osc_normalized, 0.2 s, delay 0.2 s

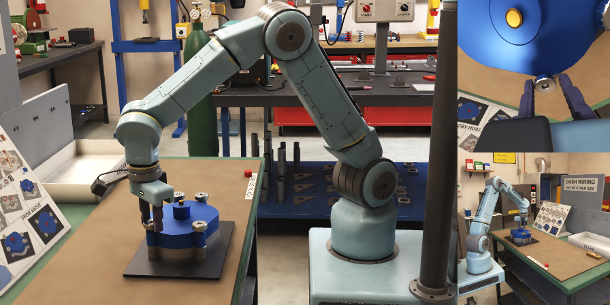R 512 212 103, 1 1 -100, -71 70 0, 37. Base. Camera 203 1221 563, 13 -95 -30, -99 -13 -3

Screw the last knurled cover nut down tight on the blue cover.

[0.002, 0.047, -0.001, -0.005, -0.001, 0.699, -0.03, 0.000, 0.000, 0.000]
